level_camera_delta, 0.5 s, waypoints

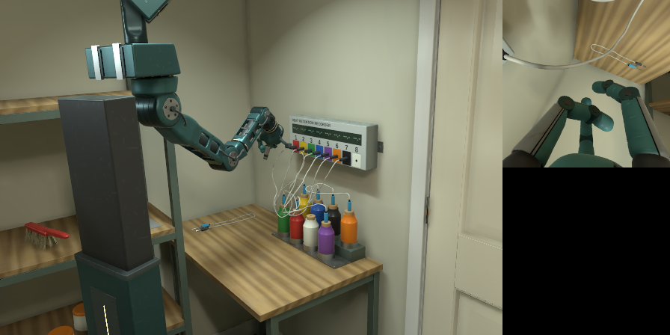R 47 397 1788, -18 80 57, -94 1 -33, 30, tips 0 29 106, 17 10 152, -17 10 153. Base. Camera 755, -1 25 97, 100 5 0

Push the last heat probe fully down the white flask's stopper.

R343564613511475492500t500500500i500501500m500500500 B500500500
